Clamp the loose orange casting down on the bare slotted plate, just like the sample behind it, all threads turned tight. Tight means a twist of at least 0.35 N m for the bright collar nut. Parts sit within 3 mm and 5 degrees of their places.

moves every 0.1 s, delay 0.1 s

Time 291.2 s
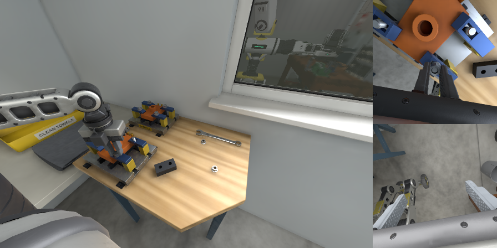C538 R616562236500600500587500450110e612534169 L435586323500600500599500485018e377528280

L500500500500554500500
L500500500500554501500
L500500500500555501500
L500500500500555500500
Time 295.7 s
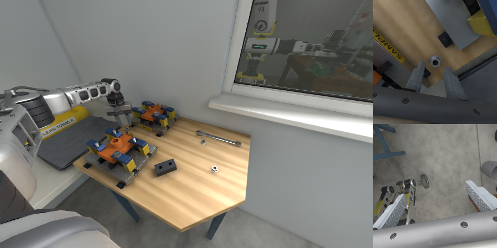C538 R616562236500600500587500450110e612534169 L416603384500600500403500477035e401537314

L500519499
L500514500
L500508500
L500503500
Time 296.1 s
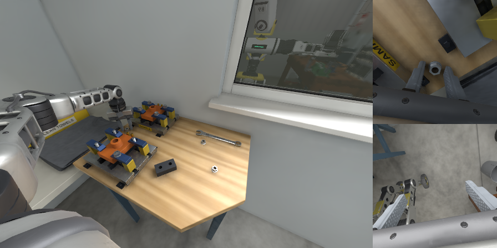C538 R616562236500600500587500450110e612534169 L416609384500600500403500475035e402539314

hold
L500500500500500501465
hold
L500500500500500500500
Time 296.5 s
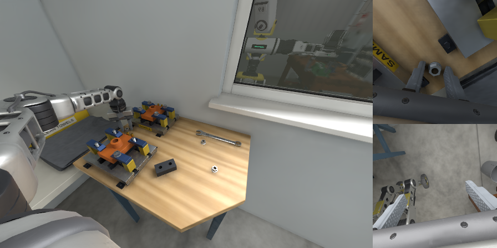C538 R616562236500600500587500450110e612534169 L416610384500600500403500475018e403539315

hold
hold
hold
L500484499
L501467496500499500500
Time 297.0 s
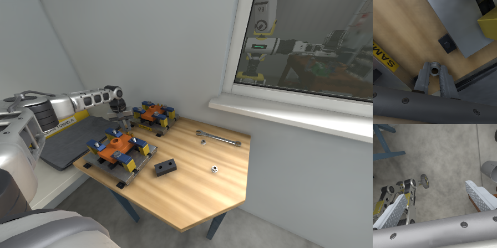C538 R616562236500600500587500450110e612534169 L415609384500600500403500475018e402538314

L501454490500496500500
L501451483500492500500
L501454473499488500500
L502462464499485499500
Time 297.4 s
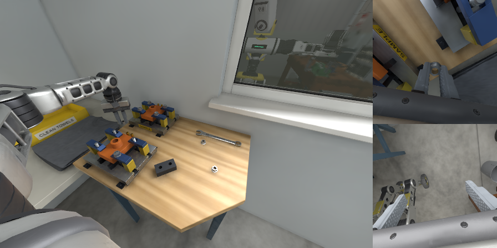C538 R616562236500600500586500450110e612534169 L416590378500600501405500467018e394532307

L503474457499482499500
L503484455499481500500
L503492460499483500500
L502497468499482500500
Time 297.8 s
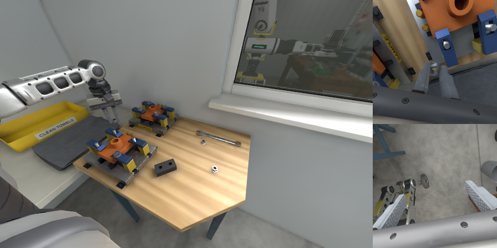C538 R616562236500600500586500450110e612534169 L417579360500600501417500444018e384530294

L501501481499469499500
L501501493500453499500
L501501499500446500500
L501500501500444500500
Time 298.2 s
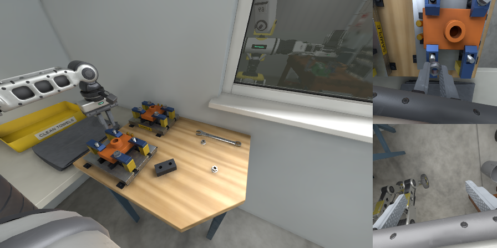C538 R616562236500600500587500450110e612534169 L417579353500600500457500410018e382529291

L500500500500444500500
L500500500500444500500
L500500500500444500500
L500500500500444500500
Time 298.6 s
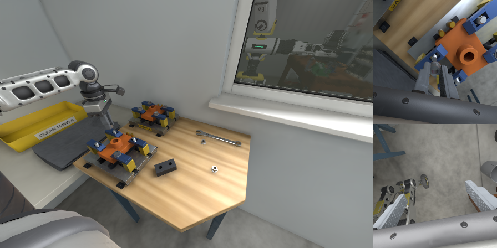C538 R616562236500600500587500450110e612534169 L417579354500600500538500408018e382529291

L500500500500444500500
L500500500500444500500
L500500500500443500500
L500500500500443500500
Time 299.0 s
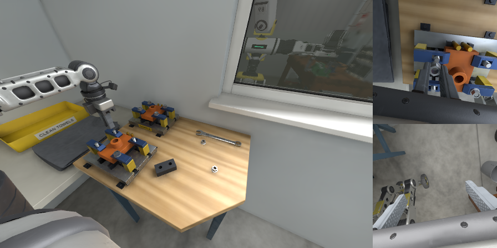C538 R616562236500600500586500450110e612534169 L417579354500600500594500466018e382529291

L500500500500444500500
L500500500500444499500
L500500500500444500500
L500500500500444500500
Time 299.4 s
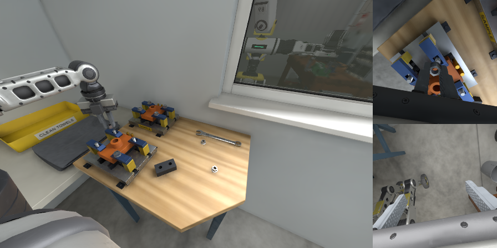C538 R616562236500600500586500450110e612534169 L417579354500600500588500547018e382529291

L500500500501444500500
L500500500501444500500
L500500500500444500500
L500500500500443500500
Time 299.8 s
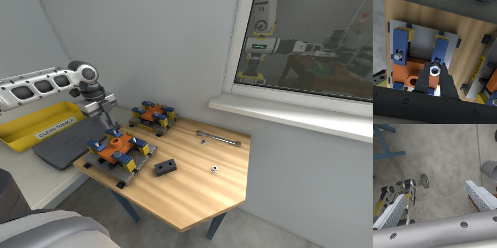C538 R616562236500600500586500450110e612534169 L417579354500600500524500597018e382529291

L500500500500443500500
L500500500500448500500
L500500500500467500500
hold
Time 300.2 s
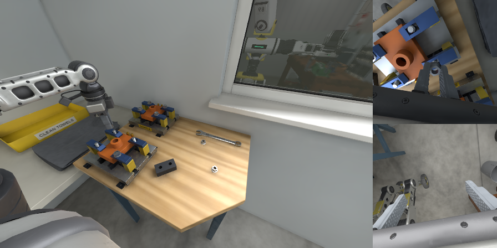C538 R616562236500600500587500450110e612534169 L417579354500600500449500586018e382529291

L500499500500498500500
hold
L501500501
L503505502
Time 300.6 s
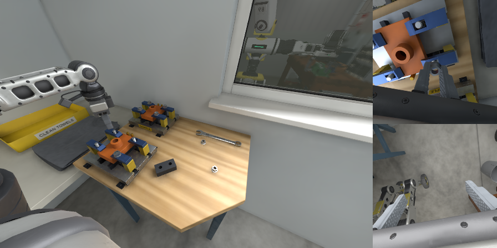C538 R616562236500600500587500450110e612534169 L417579354500600500445500584018e382529291

L504509503
L503511502
L501511500
L500510500
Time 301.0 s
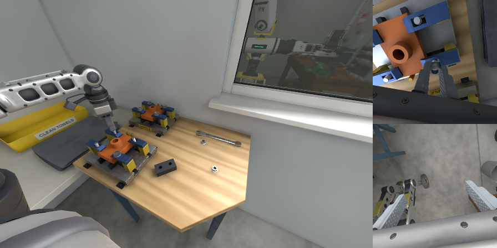C538 R616562236500600500587500450110e612534169 L419583354500600500445500584018e383530292

L500507500
L500503500
hold
hold
L500501500500508500500
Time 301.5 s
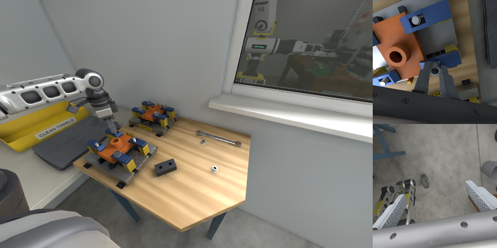C538 R616562236500600500587500450110e612534169 L419585354500600500445500584018e383530292

L501501500500518500500
L501501500500533500500
L500501500499546500500
L500501500499552500500
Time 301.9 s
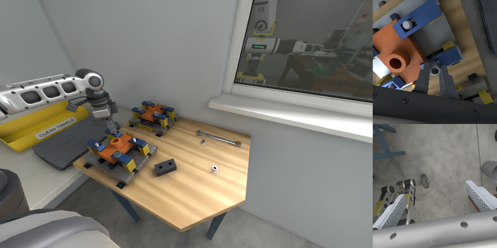C538 R616562236500600500587500450110e612534169 L419585355500600500479500598018e383530292

L500501500500553500500
L500501499500553500500
L500501500500554500500
L500501500499554500500
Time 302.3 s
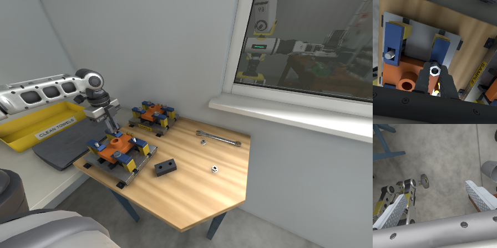C538 R616562236500600500586500450110e612534169 L419585355500600501554500584018e383529292

L500501500499553500500
L500501500500553500500
L500501500500553500500
L500501500500553500500
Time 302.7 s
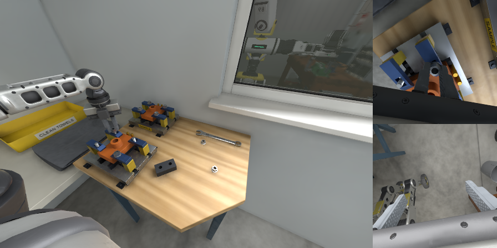C538 R616562236500600500586500450110e612534169 L419585355500600500598500520018e383530292

L500500500500553500500
L500500500500554500500
L500500500500554500500
L500500500500553500500
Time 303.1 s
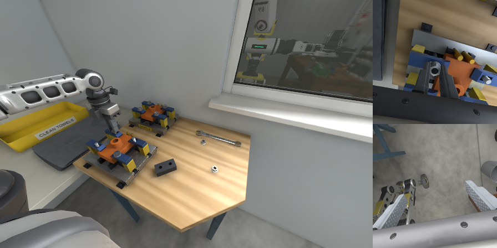C538 R616562236500600500586500450110e612534169 L419585354500600500583500444018e383530292

L500500500500553500500
L500500500500553500500
L500500500500553500500
L500500500500553500500
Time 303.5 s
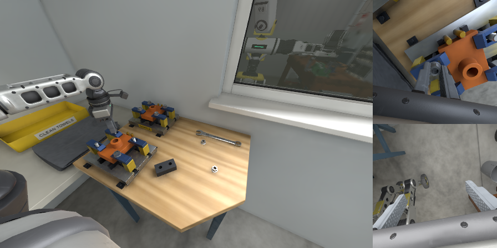C538 R616562236500600500587500450110e612534169 L419585354500600500519500402018e383529292

L500500500500553500500
L500500500500553500500
L500500500500554500500
L500500500500554500500
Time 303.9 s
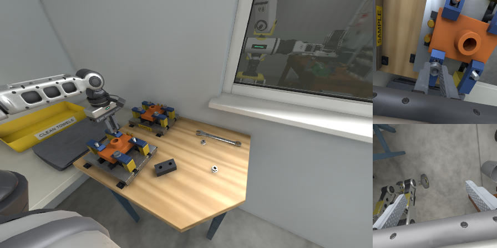C538 R616562236500600500587500450110e612534169 L419585355500600500444500417018e383529292

L500500500500553500500
L500500500500553500500
L500500500500553500500
L500500500500553500500
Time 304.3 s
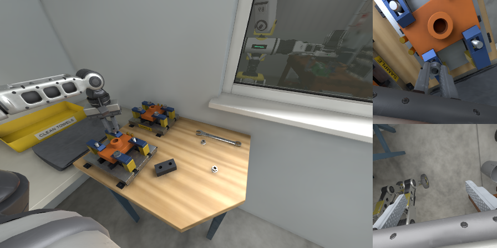C538 R616562236500600500587500450110e612534169 L419586355500600500402500482018e383529292

L500500500500550500500
L500500500500532500500
hold
hold
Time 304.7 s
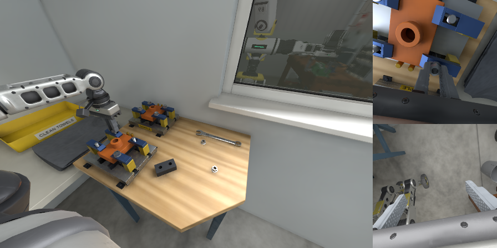C538 R616562236500600500587500450110e612534169 L419586355500600500408500538018e383529292

hold
L500499500500494500516
L500499500500484500500
L500499500500468500500
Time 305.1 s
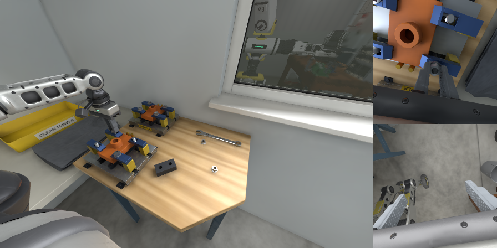C538 R616562236500600500587500450110e612534169 L419585355500600500405500532034e383529292

L500500500500453500500
L500500500500446500500
L500500500500444500500
L500500500500444500500
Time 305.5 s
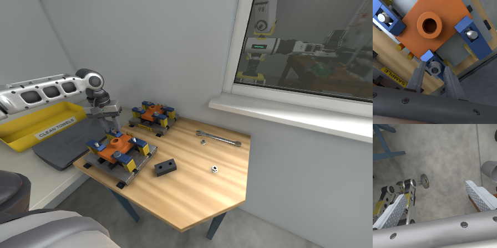C538 R616562236500600500587500450110e612534169 L419585355500600500406500465034e383529292

L500500500500444500500
L500500500500444500500
L500500500500444500500
L500500500500444500500
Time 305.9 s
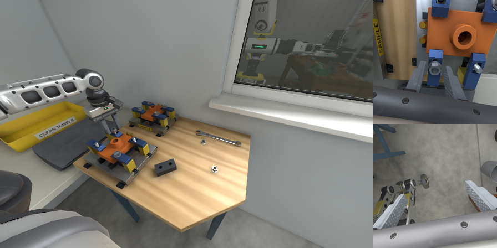C538 R616562236500600500587500450110e612534169 L419585355500600500463500407034e383529292

L500500500500444500500
L500500500500444500500
L500500500500444500500
L500500500500444500500
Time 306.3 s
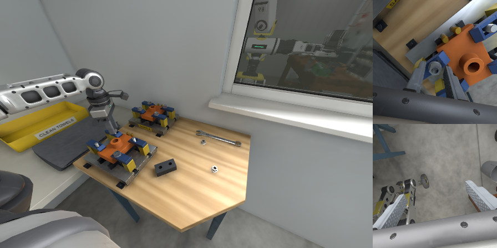C538 R616562236500600500587500450110e612534169 L419585355500600500544500410034e383529292

L500500500500444500500
L500500500500444500500
L500500500500444500500
L500500500500444500500
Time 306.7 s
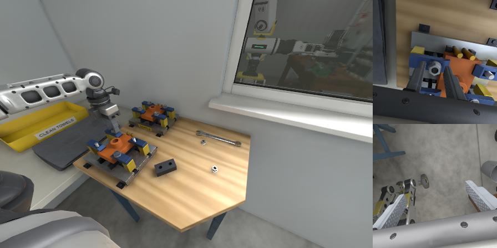C538 R616562236500600500587500450110e612534169 L419585355500600500596500472034e383529292

L500500500500444500500
L500500500500444500500
L500500500500444500500
L500500500500444500500
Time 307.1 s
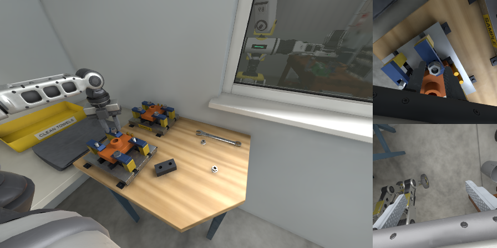C538 R616562236500600500587500450110e612534169 L419585355500600500585500552034e383529292

L500500500500444500500
L500500500500444500500
L500500500500447500500
L500500500500462500500
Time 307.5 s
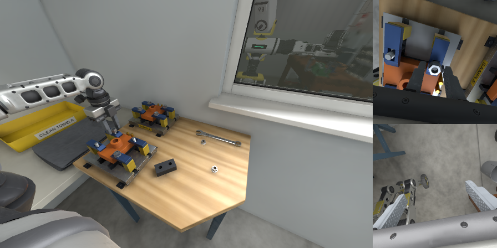C538 R616562236500600500587500450110e612534169 L419585355500600500519500598034e383529292

L500500500500478501466
L500500500500489501500
L500500500500499500500
L500500500500521500500
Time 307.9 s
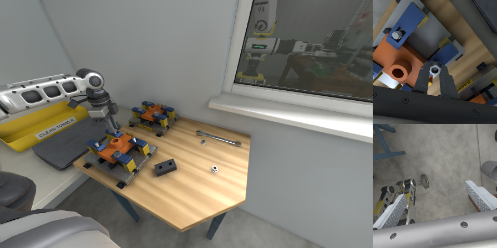C538 R616562236500600500587500450110e612534169 L419585355500600500489500599018e383529292

L500500500500542500500
L500500500500552500500
L500500500500554499500
L500500500500555499500
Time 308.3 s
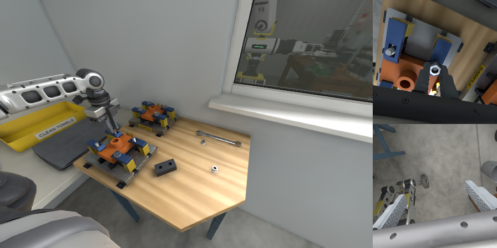C538 R616562236500600500587500450110e612534169 L419585355500600500547500588018e383529292

L501500500500555500500
L501500500500554500500
L500499500500554500500
L500499500500554500500
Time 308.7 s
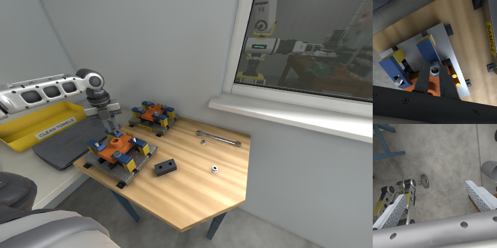C538 R616562236500600500587500450110e612534169 L419585355500600500596500527018e383529292

L500499500500554500500
L500500500500555500500
L500500500500555500500
L500499500500554500500
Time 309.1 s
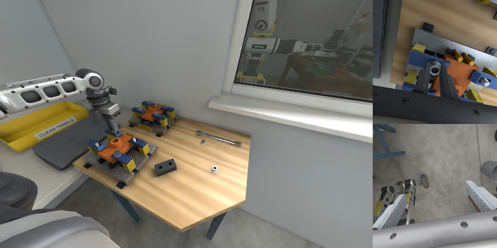C538 R616562236500600500587500450110e612534169 L419585355500600500586500448018e383529292

L500499500500554500500
L500499500500554500500
L500499500500554500500
L500499500500554500500
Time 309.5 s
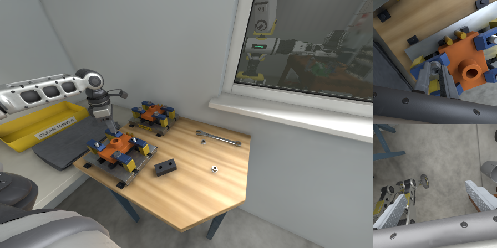C538 R616562236500600500587500450110e612534169 L419585355500600500523500403018e383529292

L500499500500555500500
L500499500500555500500
L500499500500554500500
L500499499500554500500
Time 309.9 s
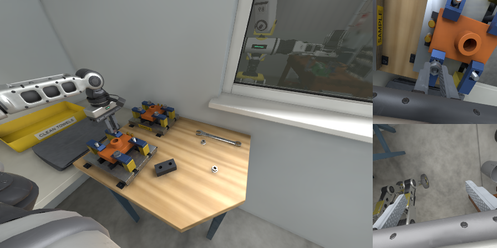C538 R616562236500600500587500450110e612534169 L419585355500600500445500417018e383529292

L500499499501554500500
L500499500500555500500
L500499500500555501500
L500499500500554500500
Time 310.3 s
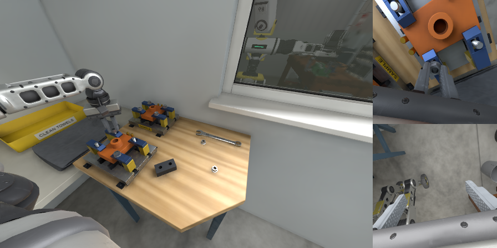C538 R616562236500600500587500450110e612534169 L419585354500600500402500482018e383529292

L500499500500550500500
L500499500500532500500
hold
L500499500501502500500
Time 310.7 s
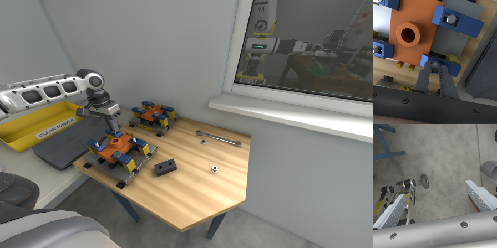C538 R616562236500600500587500450110e612534169 L419585354500600500408500539018e383529292

hold
L500499500500500500500
hold
hold
L500499500500493500516
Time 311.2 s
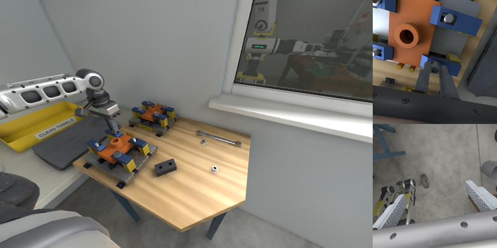C538 R616562236500600500587500450110e612534169 L419585354500600500408500540018e383529292

L500499500500484500500
L500500499500468500500
L500501500500453500500
L500500500500445500500
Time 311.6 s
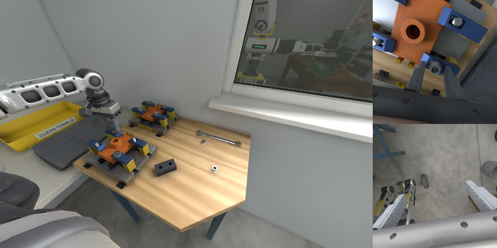C538 R616562236500600500587500450110e612534169 L419585354500600500400500506034e383529292

L500500500500444500500
L500500500500444501500
L500500500500444501500
L500501500500444500500
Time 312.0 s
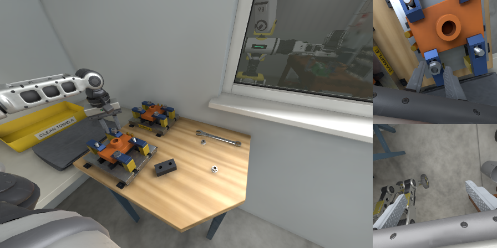C538 R616562236500600500587500450110e612534169 L419585355500600500428500430034e383529292

L500500499500444500500
L500500500500444500500
L500500500500444500500
L500500500500444500500
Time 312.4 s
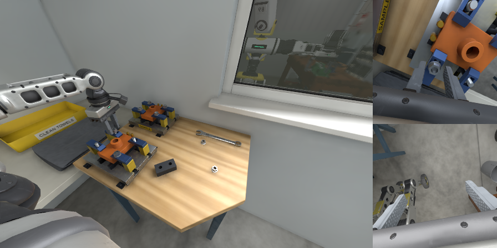C538 R616562236500600500586500450110e612534169 L419585355500600500503500400034e383529292

L500500500500444500500
L500500500500444500500
L500500500500444500500
L500500500500444500500
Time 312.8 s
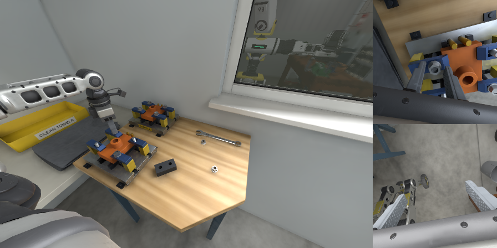C538 R616562236500600500586500450110e612534169 L419585354500600500576500435034e383529292

L500500500500444500500
L500500500500444500500
L500500500500444500500
L500500500500444500500
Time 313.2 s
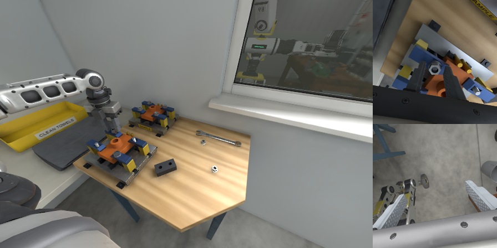C538 R616562236500600500587500450110e612534169 L419585354500600500599500513034e383529292

L500500500500444500500
L500500500500444500500
L500500500500444500500
L500500500500444500500
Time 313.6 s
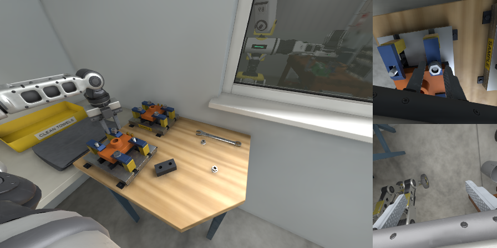C538 R616562236500600500587500450110e612534169 L419585354500600500557500582034e383529292

L500500500500447500500
L500500500500462500500
L500501500500479500466
L500501500500490500500
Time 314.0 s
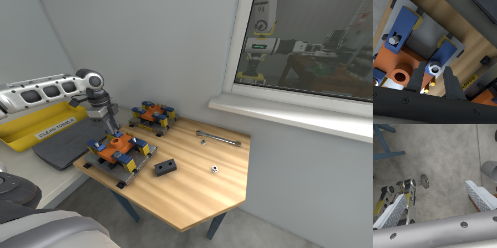C538 R616562236500600500587500450110e612534169 L419585354500600500496500600034e383529292

L500500500500498500500
L500500500500520500500
L500500500500542500500
L500500500501552500500
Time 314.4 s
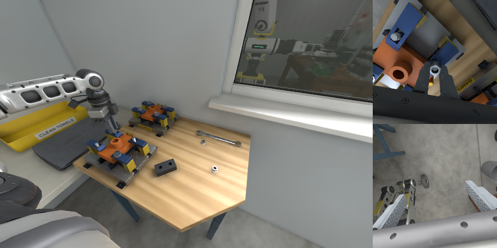C538 R616562236500600500587500450110e612534169 L419586354500600500511500599018e383529292

L500500500501554500500
L500500500500555500500
L500500500500554500500
L500500500500554500500
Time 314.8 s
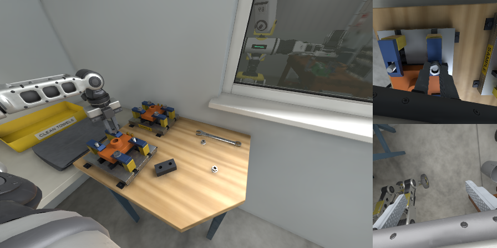C538 R616562236500600500587500450110e612534169 L419586354500600500579500561018e383529292

L500500500500554500500
L500499500500554500500
L500499500500554500500
L500499500500554500500
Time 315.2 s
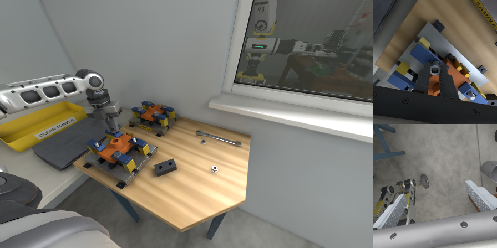C538 R616562236500600500587500450110e612534169 L419586354500600500599500486018e383528292

L500500500500554500500
L500500500500555500500
L500500500500555500500
L500499500500554500500
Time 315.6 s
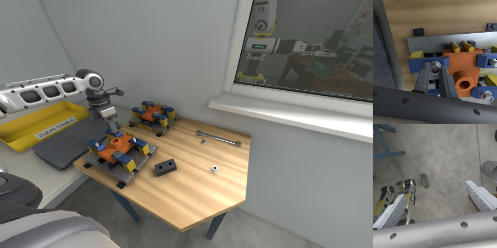C538 R616562236500600500587500450110e612534169 L419586354500600500558500419018e383528292

L500499500500554500500
L500499500500554500500
L500499500500554500500
L500499500500554500500
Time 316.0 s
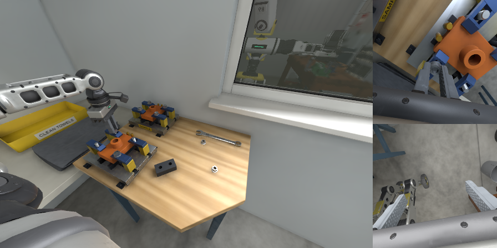C538 R616562236500600500587500450110e612534169 L419586354500600500482500402018e383528292

L500499500500554500500
L500499500500554500500
L500499499500554501500
L500499499500554501500
